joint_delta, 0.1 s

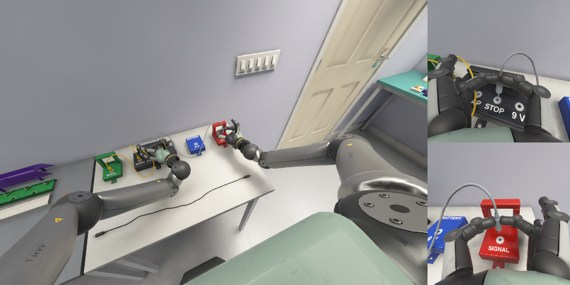R joints 52 56 -101 85 41 -17 167, 711 -334 887, 98 16 -15, 15 -99 -3, 4, tips 0 -14 128, 23 76 146, 0 8 131, -23 76 146. L joints 63 1 -121 63 64 -82 148, 717 21 910, 94 30 -15, 29 -95 -10, 0, tips 0 11 129, 23 -78 145, 0 -5 131, -23 -79 145. Torso joints 750. Base. Camera 130 -33 1477, 63 -27 -73, -39 -92 0

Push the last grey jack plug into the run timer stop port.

R497499506498496501499496t500508494i500499500m500487493r500498500 L497504506499494513500501t500482486i500502501m500528476r500502501 B500500500
